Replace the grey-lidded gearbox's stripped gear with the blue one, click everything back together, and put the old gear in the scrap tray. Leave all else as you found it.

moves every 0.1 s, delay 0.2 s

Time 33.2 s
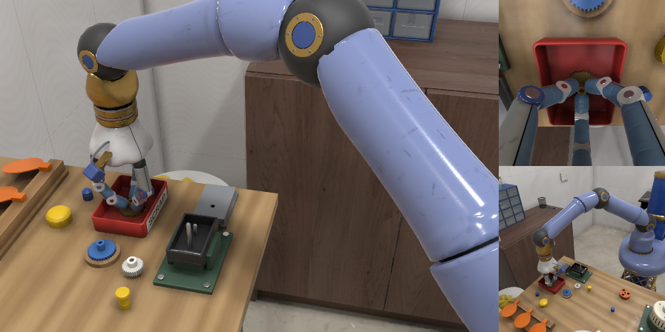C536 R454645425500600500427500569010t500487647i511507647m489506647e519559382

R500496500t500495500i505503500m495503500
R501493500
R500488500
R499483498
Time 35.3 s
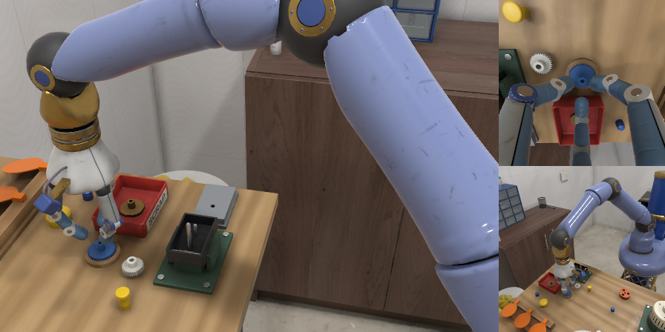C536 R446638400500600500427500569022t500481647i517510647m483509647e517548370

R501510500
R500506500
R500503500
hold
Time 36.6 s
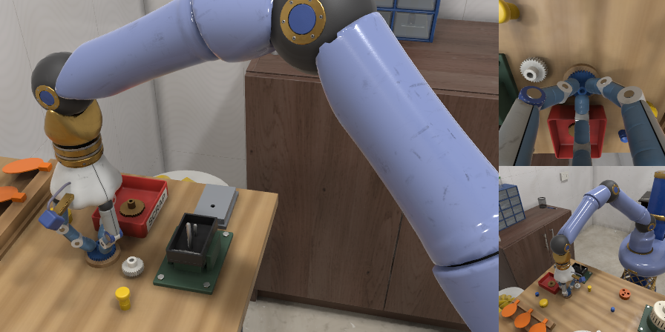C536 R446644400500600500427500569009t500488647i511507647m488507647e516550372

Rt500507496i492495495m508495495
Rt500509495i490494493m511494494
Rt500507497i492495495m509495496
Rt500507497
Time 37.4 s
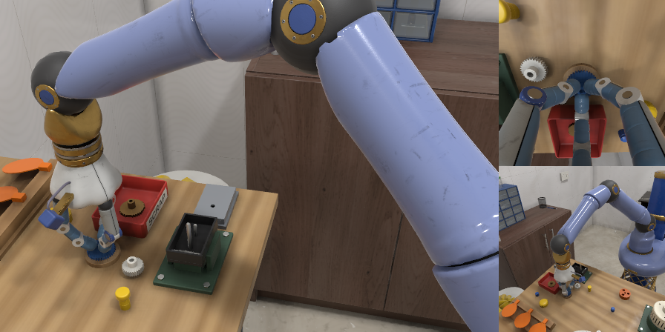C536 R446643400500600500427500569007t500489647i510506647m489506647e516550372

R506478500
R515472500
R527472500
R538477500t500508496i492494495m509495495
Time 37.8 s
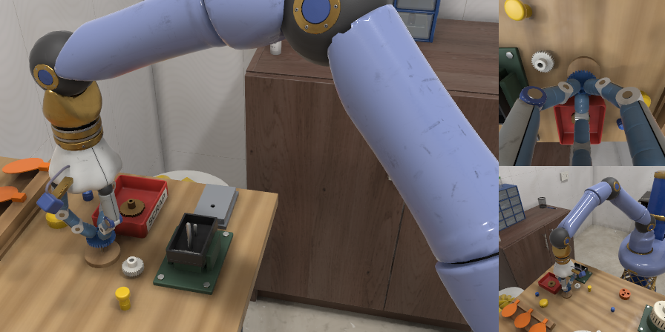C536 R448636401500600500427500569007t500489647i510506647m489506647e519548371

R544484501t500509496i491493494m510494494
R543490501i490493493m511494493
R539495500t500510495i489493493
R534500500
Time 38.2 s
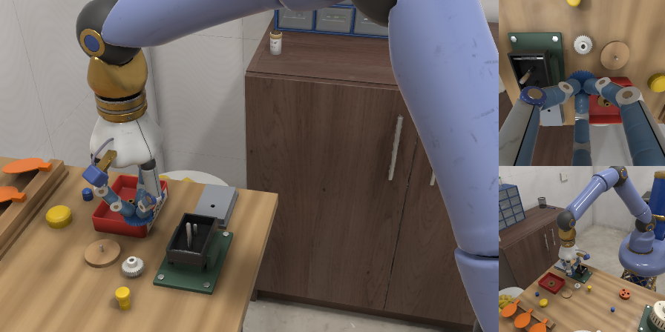C536 R464627401499600500428499569007t500489647i510506647m490506646e531537366

R528503501m510494494
R521506501
R514508500
R508508500
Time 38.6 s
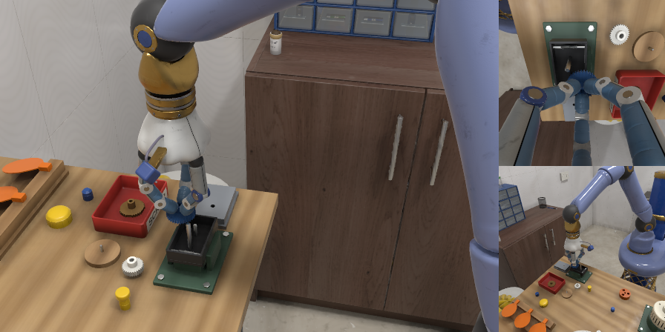C536 R478627401499600500428499569006t500489647i510506646m490506646e540531361

R503506500
hold
hold
hold
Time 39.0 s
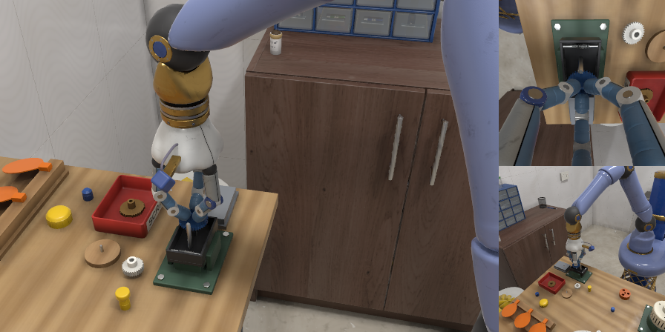C536 R481630401500600500428500569006t500489647i510506646m490506646e542530361

R501501500
R501502500
R501503500
R500504500
R500505500
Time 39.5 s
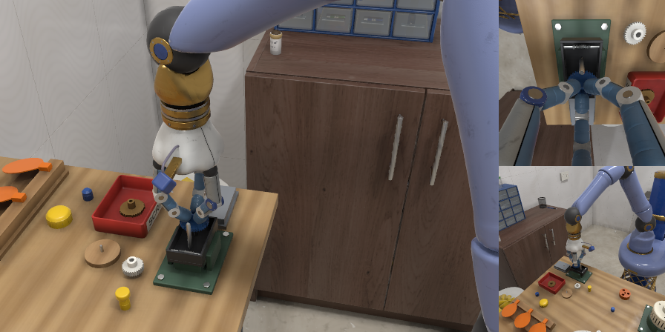C536 R481631401500600500428500569006t500489647i510506646m490506646e542530361

R500506500
R500505500
R500505500
R500505500
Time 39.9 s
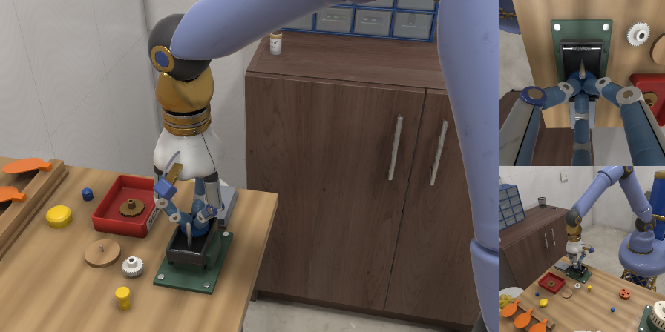C536 R481633401500600500428500569006t500489647i510506646m490506646e541531362

R500506500
R500505500
R500505500
R500504500
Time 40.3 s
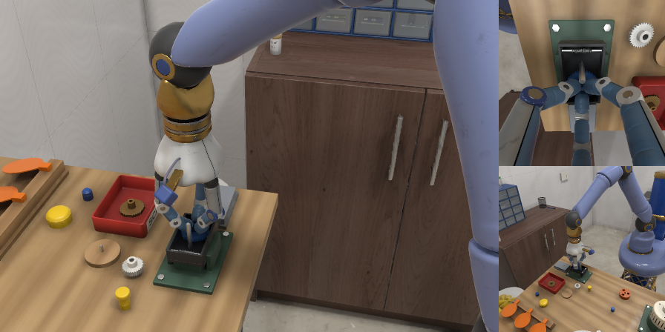C536 R481635401500600500428500569006t500489647i510506646m490506646e541531363

hold
hold
hold
Rt500505498i494497497m505497498
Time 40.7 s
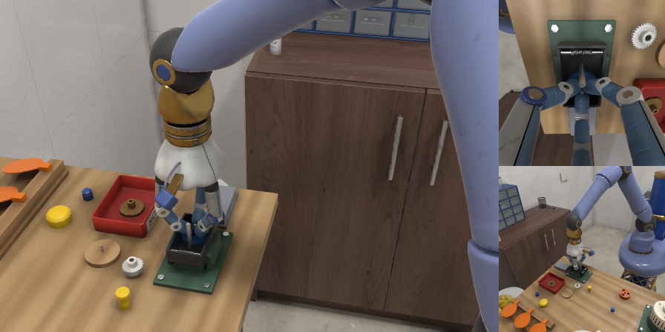C536 R481637401500600500427500569006t500489647i510506646m490506646e540532363

Rt500501500i499500500m501500500
Rt500499500i501500500m499500500
Rt500498500i501500500m499501500
Rt500498499i502501499m498501499
Rt500497499i502501499m498501499
Rt500495500i504502500m495503500
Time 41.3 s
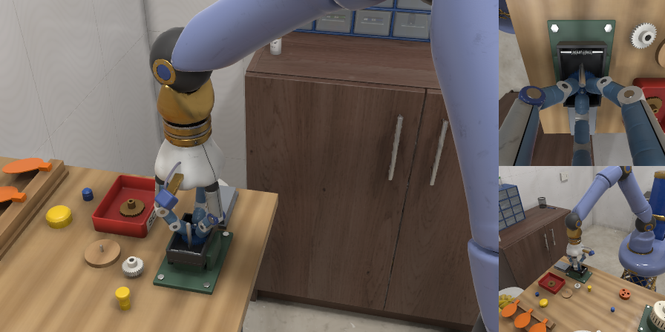C536 R481637401500600500428500569010t500487647i512507647m488507647e540532363

Rt500496500i503502500
Rm495503501
Rm495503502
R501497501t500497501i502502501m494503502
R501491501
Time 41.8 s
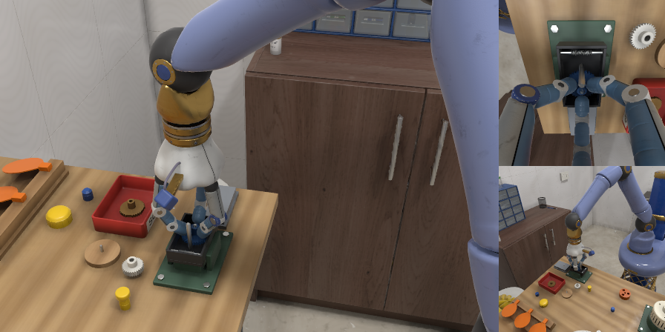C536 R481637400500600500427500569016t500484646i514508646m486508645e540532363

R499483499t500497501m494503502e505497497
R496475498t500499500m499500501
R487473495t500501500m503498500
R474478489
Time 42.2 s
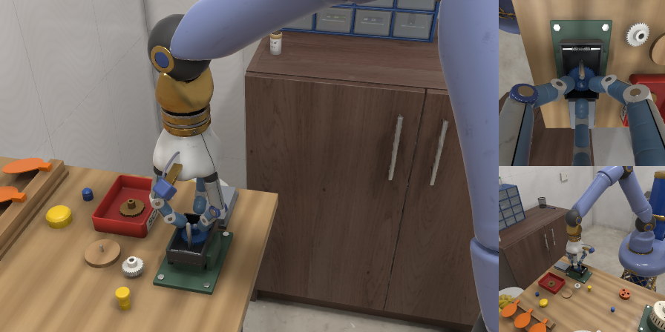C536 R481631400500600500427500569023t500481647i516509647m481511647e541531362

R466490486
R466505486
R470516488m501500500
R476520490
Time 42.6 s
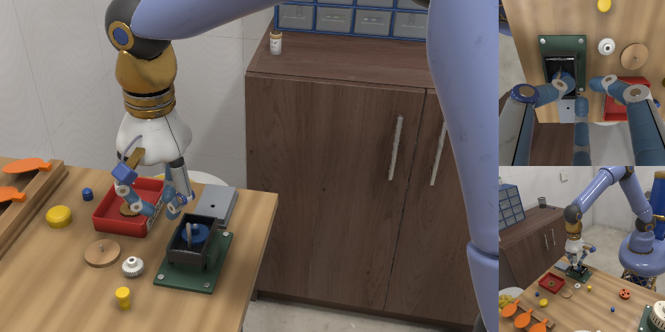C536 R470624396500600500428500569020t500482647i516509647m484509647e538531361

R483520493
R489519496
R494516497
R497512499
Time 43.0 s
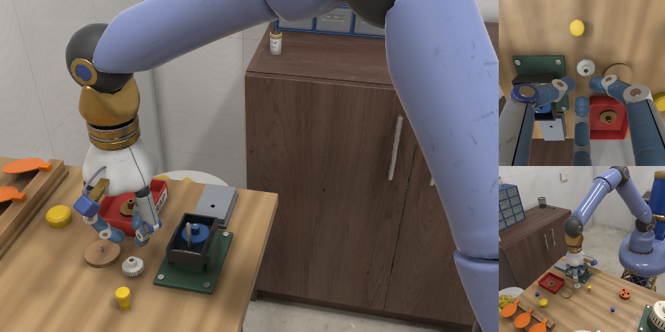C536 R460633392500600500427500569020t500482647i516509647m484509647e529536364

R499507499
hold
hold
hold
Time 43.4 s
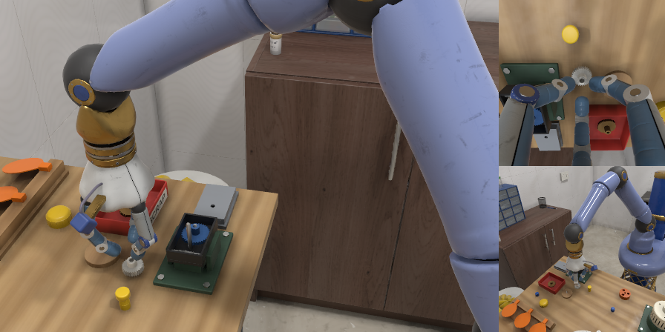C536 R459637392500600500428500569020t500482647i516509647m485509647e527538365

R500504501t500498500i501500500m499500500
R500508501
R500512500t500499500
R500513500
R500510500
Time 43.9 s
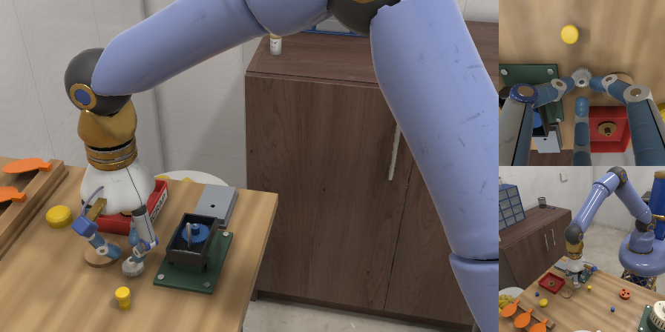C536 R459639392500600500427500569021t500481647i516509647m484509647e527539366

R500506500
R500503500
hold
hold
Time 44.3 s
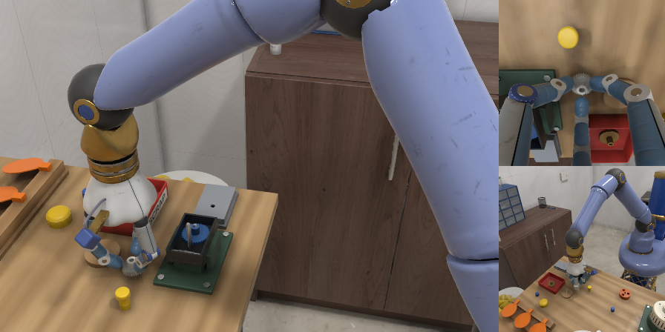C536 R459643392500600500427500569022t500481647i516509647m484509647e525540367

hold
Rt500505500i496498500m505497500
hold
Rt500505500i495498500m505497500
Rt500505500i495497500m506497500
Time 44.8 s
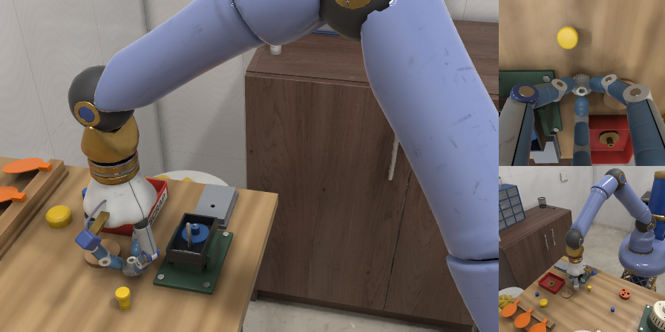C536 R459644392500600500427500569017t500484647i515509647m486508647e525541367

Rt500505500i495497500m506497500
Rt500502499i497498499m504498498
Rt500505496i493496495m508495494
Rt500509494i488493492m513493491
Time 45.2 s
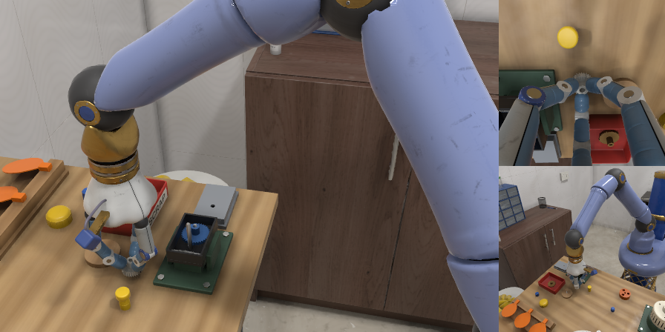C536 R459644392500600500427500569010t500487648i512507648m489506649e525540367

Rt500510495i487493492m513493492
hold
hold
R500493500
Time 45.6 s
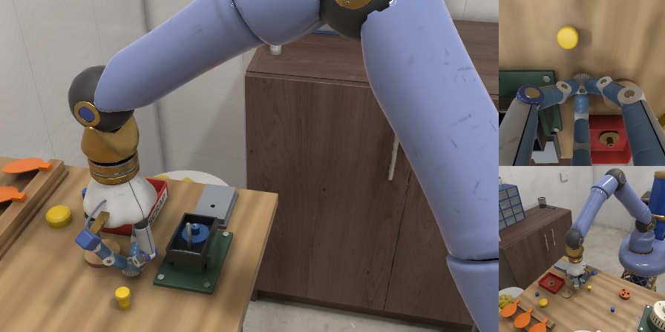C536 R459644392500600500427500569008t500488646i511506646m490505647e525541367

R501485500
R503478501
R506473501e512491495
R513470502
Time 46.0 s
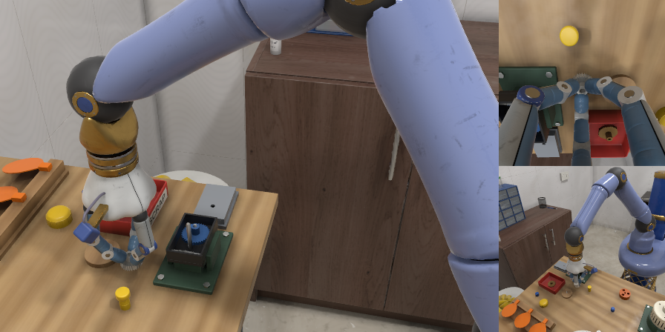C536 R459640392500600500427500569008t500488646i511506646m490505647e526539366

R519470502
R523475502
R525481503
R524487503
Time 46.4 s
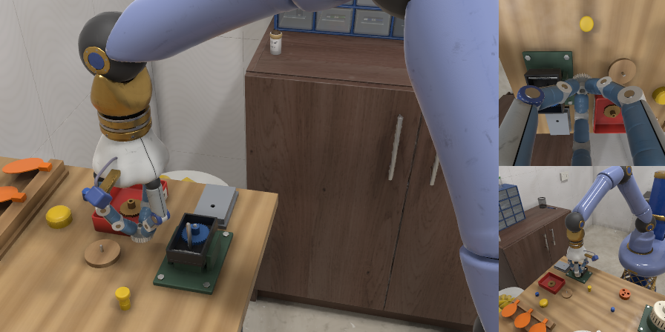C536 R465627393499600500428499569008t500488646i511506646m490505647e533534362

R522491502500499499500
R518494502
R515497502
R511500502
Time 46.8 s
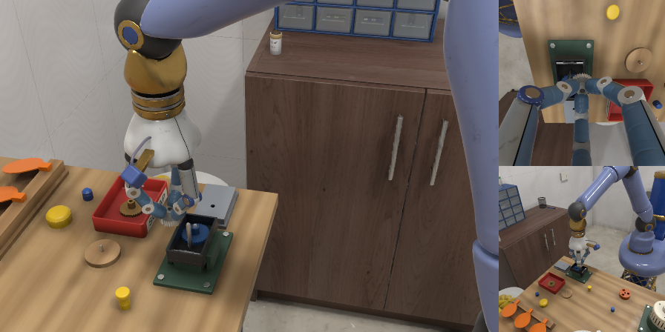C536 R475622394500600500427499568008t500488646i511506646m490505647e541529357

R507501502
hold
hold
hold
